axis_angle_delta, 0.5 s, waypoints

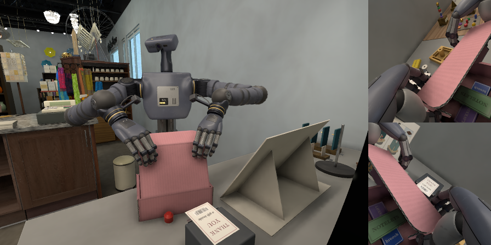R 620 -107 1040, -2 26 -97, 78 61 15, 50, tips 16 14 125, 21 79 126, 4 79 125, -13 79 122, -28 81 109. L 601 64 1040, 3 -26 -97, -89 43 -14, 46, tips 14 -17 124, 21 -79 125, 4 -76 125, -13 -72 121, -28 -74 109. Base. Camera 1146 -72 1262, -96 15 -21, 16 99 0

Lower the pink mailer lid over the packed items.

right position: -1.8 -0.5 -3.4; rotation: 0.15 0.96 0.22 0.2; gripper: 4.8; thumb: 0.1 0.2 -0.1; index: 0.1 -0.1 0.0; middle: 0.0 0.0 0.0; ring: 0.0 0.0 0.0; little: 0.0 0.0 0.0
left position: -1.9 0.1 -3.6; rotation: 0.34 0.85 -0.39 0.3; gripper: 4.5; thumb: 0.1 0.0 0.0; index: 0.0 0.2 0.0; middle: 0.0 -0.1 0.0; ring: 0.0 0.0 0.0; little: 0.0 -0.1 0.0
base: 0.0 0.0 0.0
